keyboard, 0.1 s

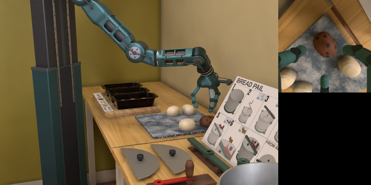R 299 426 1419, -1 100 0, -81 -1 -59, 78, tips 0 -47 152, 41 24 153, -41 23 152. Base. Camera 529, 0 24 97, 100 1 0

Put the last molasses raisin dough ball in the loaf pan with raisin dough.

> d1 f1
